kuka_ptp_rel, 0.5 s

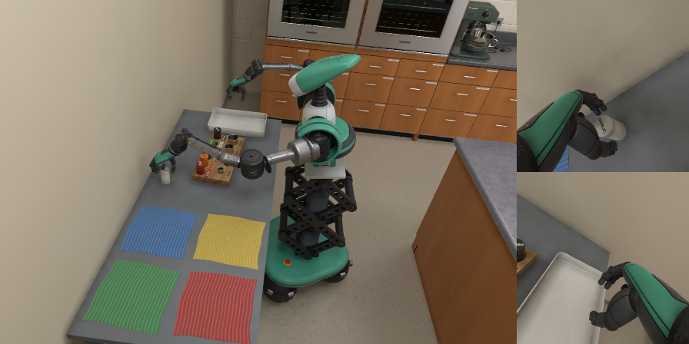R joints 26 91 -7 123 70 -72 46, 470 -363 169, -1 0 -100, 98 -18 -1, 50, tips 15 14 124, 24 79 126, 7 79 125, -10 41 66, -22 39 60. L joints 88 32 -79 61 58 -60 36, 719 213 68, 0 0 -100, -100 -5 0, 58, tips 15 -10 125, 24 -84 125, 6 -83 125, -10 -40 66, -22 -39 59. Torso joints 229. Base. Camera 235 1560 1190, 3 -78 -62, -99 -9 7

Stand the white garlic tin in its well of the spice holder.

R: PTP_REL {A1 -0.01, A2 0.10, A3 -0.02, A4 0.03, A5 0.05, A6 0.07, A7 0.04}
R: GRIP(51.0)
L: PTP_REL {A1 -0.08, A2 0.12, A3 -0.03, A4 0.22, A5 -0.07, A6 0.03, A7 0.13}
L: GRIP(46.9)
L: SET_thumb({thumb_x -0.1, thumb_y -4.8, thumb_z 0.0})
L: SET_index({index_x 0.0, index_y 5.8, index_z 0.0})
L: SET_middle({middle_x 0.0, middle_y 6.3, middle_z 0.0})
